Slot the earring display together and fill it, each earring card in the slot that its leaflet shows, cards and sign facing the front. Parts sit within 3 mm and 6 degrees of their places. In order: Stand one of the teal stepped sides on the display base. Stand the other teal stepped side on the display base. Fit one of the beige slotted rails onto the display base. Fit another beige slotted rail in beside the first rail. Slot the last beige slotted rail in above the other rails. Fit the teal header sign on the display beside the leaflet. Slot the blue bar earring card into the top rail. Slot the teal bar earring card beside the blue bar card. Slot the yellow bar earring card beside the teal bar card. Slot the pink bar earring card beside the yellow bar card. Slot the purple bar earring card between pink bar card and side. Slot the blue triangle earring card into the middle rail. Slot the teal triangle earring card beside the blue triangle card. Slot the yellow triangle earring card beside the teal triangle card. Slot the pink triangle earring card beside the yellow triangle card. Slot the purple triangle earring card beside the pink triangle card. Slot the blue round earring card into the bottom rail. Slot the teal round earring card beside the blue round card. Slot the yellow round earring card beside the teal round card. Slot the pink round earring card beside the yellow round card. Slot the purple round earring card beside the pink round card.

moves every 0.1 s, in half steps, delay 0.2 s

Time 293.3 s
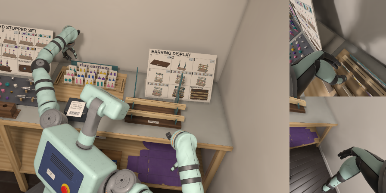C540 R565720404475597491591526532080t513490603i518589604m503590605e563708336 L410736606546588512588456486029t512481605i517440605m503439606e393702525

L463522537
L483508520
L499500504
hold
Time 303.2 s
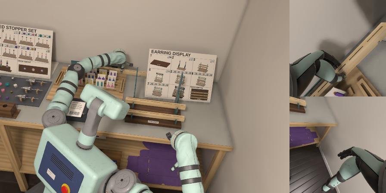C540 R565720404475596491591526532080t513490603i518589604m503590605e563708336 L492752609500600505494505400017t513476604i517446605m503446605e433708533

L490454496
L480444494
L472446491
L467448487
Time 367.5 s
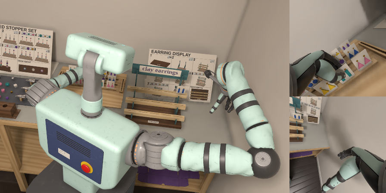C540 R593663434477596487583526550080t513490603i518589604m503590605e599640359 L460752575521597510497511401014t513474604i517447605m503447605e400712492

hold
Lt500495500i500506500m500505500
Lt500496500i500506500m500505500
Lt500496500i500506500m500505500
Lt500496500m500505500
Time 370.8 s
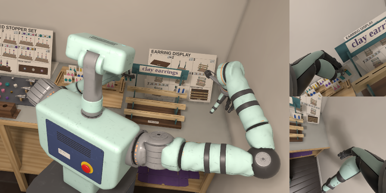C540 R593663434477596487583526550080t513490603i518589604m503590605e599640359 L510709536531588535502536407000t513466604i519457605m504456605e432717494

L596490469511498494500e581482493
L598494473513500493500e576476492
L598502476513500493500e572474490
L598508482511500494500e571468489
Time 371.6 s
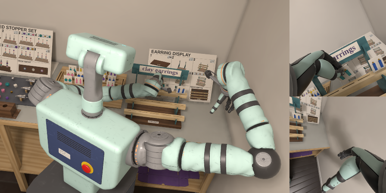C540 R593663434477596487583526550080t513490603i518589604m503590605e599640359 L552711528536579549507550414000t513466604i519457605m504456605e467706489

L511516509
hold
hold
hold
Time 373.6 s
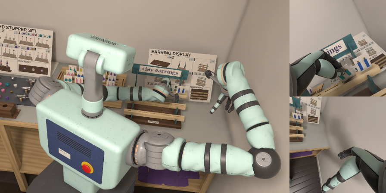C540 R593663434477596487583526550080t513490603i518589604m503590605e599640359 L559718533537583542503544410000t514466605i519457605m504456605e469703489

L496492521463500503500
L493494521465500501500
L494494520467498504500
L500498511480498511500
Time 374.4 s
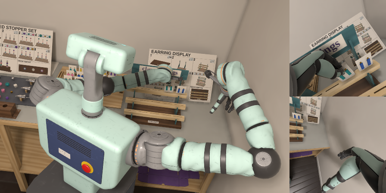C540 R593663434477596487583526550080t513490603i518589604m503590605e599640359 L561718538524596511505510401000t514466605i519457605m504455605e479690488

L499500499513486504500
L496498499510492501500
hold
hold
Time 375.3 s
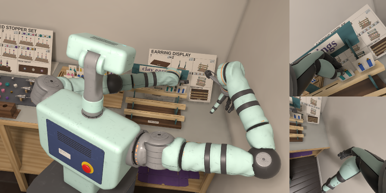C540 R593663434477596487583527550080t513490603i518589604m503590605e599640359 L562720538517597519514517402000t514466605i519457605m504455605e485684485

Lt502489495
hold
hold
hold
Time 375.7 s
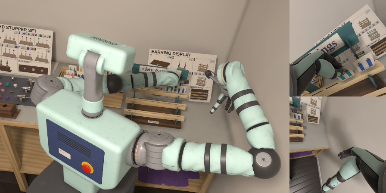C540 R593663434477596487583526550080t513490603i518589604m503590605e599640359 L561720538517597519514517402000t514466604i519457605m504455605e484684485

L496496499501500499500t501494498i499503499m500502499e500490503
L496496499504500499500t500500501i500499500m500501500e501492504
L496496496508498500500t500501500m500499500e503496500
L496498493510498501500t500501500i500498500m500498500
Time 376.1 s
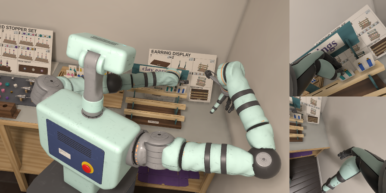C540 R593663434477596487583526550080t513490603i518589604m503590605e599640359 L562719538518596521514518403000t513467604i519456606m504454605e484684486

L497496494513498501500t500502500i500498500m500497500
L497498494513498501500t500503500i500497500m500497500e506496494
Lt500506500i500493500m500495500
L496496499503498500500
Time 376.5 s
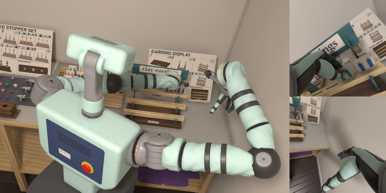C540 R593663434477596487583527550080t513490603i518589604m503590605e599640359 L562720537516594529516527405003t513469605i519454605m504451606e484684486

Li499495500
hold
L496496499499502499500
L494488497496508499500
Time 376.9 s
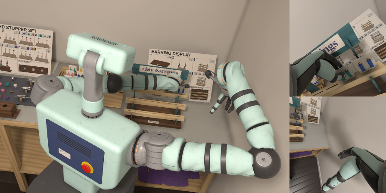C540 R593663434477596487583526550080t513490603i518589604m503590605e599640359 L562720537516594531516528405013t513474604i518447605m504447606e485684485

L494478497494516500500
L494468500492524500500
L493462493489528497500
L482470465492520497500
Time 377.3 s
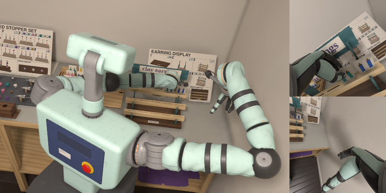C540 R593663434477596487583527550080t513490603i518589604m503590605e599640359 L562716537519595525505524403014t513474604i518447605m504447606e480684490

L465480439497508500500e465534518
L442486433499502501500e460546514
L421490440499500504500e452558508
L405492464497498506500e443558508
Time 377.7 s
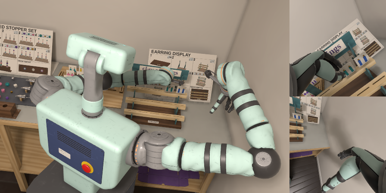C540 R593663434477596487582527550080t513490603i518589604m503590605e599640359 L552711524522596519496521402014t513474604i518447605m504447606e470691496

L395496491497498506500e436552510
L395500514497498506500e429542511
L397502527497498506500e426532514
L400504535499498507500e424522517
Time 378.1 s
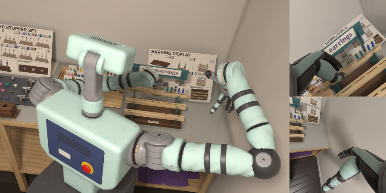C540 R593663434477596487582527550080t513490603i518589604m503590605e599640359 L530710523519597518496519402014t513474604i518447605m504447606e455703498

L402504544499498507500e419510518
L405504549497498506500e415500517
L407508551497498506500e414496515
L408510555497498506500e414490513
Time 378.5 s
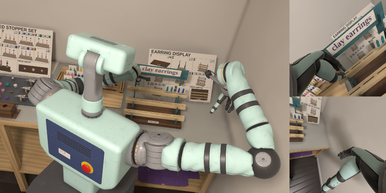C540 R593663434477596487582527550080t513490603i518589604m503590605e599640359 L509712533515597517496517402014t513474604i518447605m504447606e436706502

L411508558497498506500
L412508559499500504500
L415512559499500504500
L416512561499500504500
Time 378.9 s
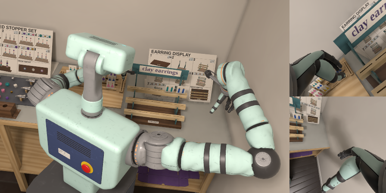C540 R593663434477596487583527550080t513490603i518589604m503590605e599640359 L492714544512598515495516401014t513474604i518447605m504447606e417704503

L416512563499498504500
L418514565499498504500
L421516565500500506500
L422518566e456478493
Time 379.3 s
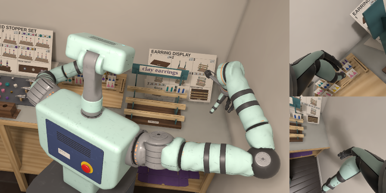C540 R593663434477596487583526550080t513490603i518589604m503590605e599640359 L474718558509599513495514401014t513474604i518447605m504447606e402700501

L422520566500498503500
L425522566499498504500
L426524568499500504500
L428526569499500504500
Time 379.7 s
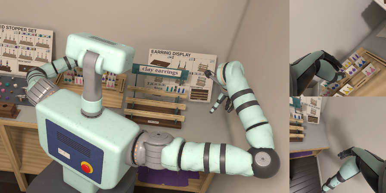C540 R593663434477596487583526550080t513490603i518589604m503590605e599640359 L455724575505599512495512401014t513474604i518447605m504447606e394696500

L431530569501500504500
L435536568501498504500
L436542566499498504500
L440548565
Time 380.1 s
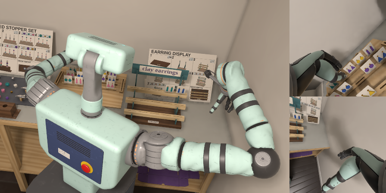C540 R593663434477596487583526550080t513490603i518589604m503590605e599640359 L441731589503599511495511401014t513474604i518447605m504447606e395695501

L449552559501500501500
L465548547
L479538532
L491522514
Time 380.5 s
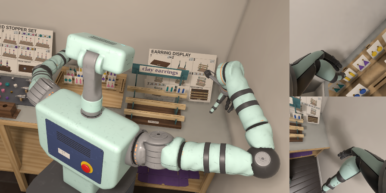C540 R593663434477596487583526550080t513490603i518589604m503590605e599640359 L429743603502599510495510401014t513474604i518447605m504447606e404694505

hold
L501498496501500501500
hold
L501498499
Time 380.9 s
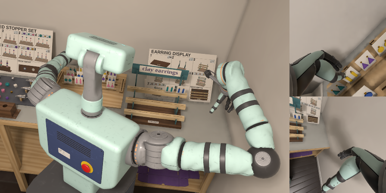C540 R593663434477596487583526550080t513490603i518589604m503590605e599640359 L428745604501599511495511401014t513474604i518447605m504447606e407694506

L504510499
L506522500
L504526499
L501524496
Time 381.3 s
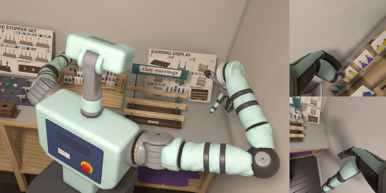C540 R593663434477596487583526550080t513490603i518589604m503590605e599640359 L429748605501599511495511401014t513474604i518447605m504447606e409695506

L499512493
hold
hold
hold
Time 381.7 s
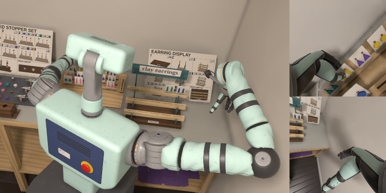C540 R593663434477596487583526550080t513490603i518589604m503590605e599640359 L429752604501599511495511401014t513474604i518447605m504447606e411696506

hold
hold
L501496499
L503496497
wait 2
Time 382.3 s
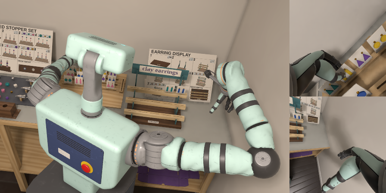C540 R593663434477596487583526550080t513490603i518589604m503590605e599640359 L429752604501599511495511401014t513474604i518447605m504447606e411696506

hold
Lt500495500i500505500m499506500
hold
Lt500495500i500506500m500506500
Lt500495500i500506500m500506500
Lt500496500i500506500m500506500
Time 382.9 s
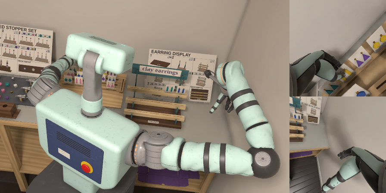C540 R593663434477596487583526550080t513490603i518589604m503590605e599640359 L429752604501599511495511401004t513470604i518452606m503453606e411696506

Lt500495500i500505499m500504499
L500492497t500497499m500502499
L500482497t500493497i499504498m501502498
L499468499t501489495i499506497m501504497
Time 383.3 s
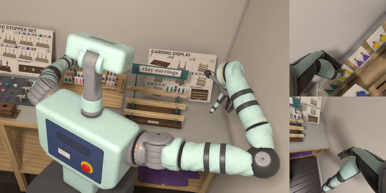C540 R593663434477596487583526550080t513490603i518589604m503590605e599640359 L429751604501599511495511401000t513468605i518456606m503457606e411696506

L497458497
L500456497t501489496i500507497m500504498
L500460497
L500470497
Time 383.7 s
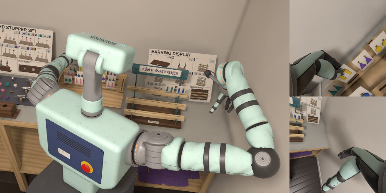C540 R593663434477596487583526550080t513490603i518589604m503590605e599640359 L429745604501599511495511401000t513466604i517456605m504457605e407694506

hold
L499494499
hold
hold
